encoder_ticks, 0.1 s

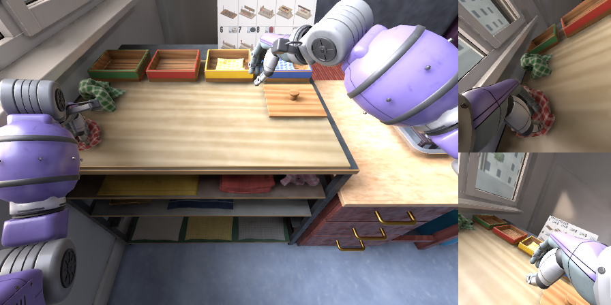R joints 101 37 -57 97 48 -57 45, 667 -67 178, 24 32 -92, 93 21 31, 20, tips 15 29 125, 21 65 125, 4 64 125, -13 65 122. L joints 62 20 9 97 -3 -90 15, 589 405 38, 0 11 -99, -86 -51 -6, 20, tips 15 -29 125, 21 -65 126, 4 -64 125, -13 -65 122. Torso joints 299. Base. Head 0 50. Camera 196 0 435, 64 0 -77, 0 -100 0
3195,2471,1399,3154,2593,1394,2560,20,15,29,125,21,65,125,4,64,125,-13,65,122,2753,2273,2148,3149,2014,1022,2223,20,15,-29,125,21,-65,126,4,-64,125,-13,-65,122,299,0,0,2048,2049,2617

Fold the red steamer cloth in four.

3195,2471,1400,3154,2593,1394,2560,20,15,29,125,21,65,125,4,64,125,-13,65,122,2748,2272,2148,3161,2013,1015,2223,21,15,-29,125,22,-65,126,4,-64,125,-13,-64,122,299,0,0,2048,2048,2617
